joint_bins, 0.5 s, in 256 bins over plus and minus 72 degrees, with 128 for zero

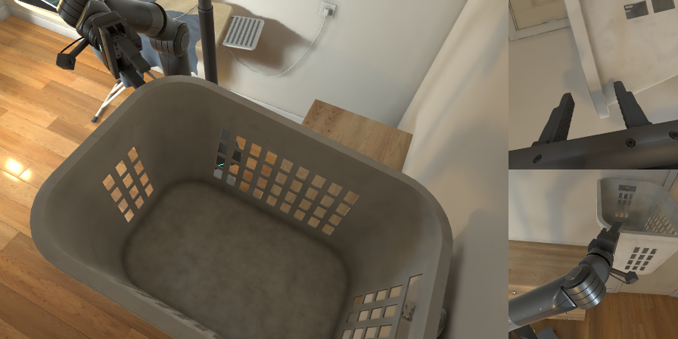R joints 80 -4 42 57 67 71 40, 521 -93 1656, 92 38 -14, -12 -9 -99, 56. Camera 1045 -76 2101, -52 20 -83, 32 95 3

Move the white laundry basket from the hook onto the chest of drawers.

125 131 133 127 121 123 130 130
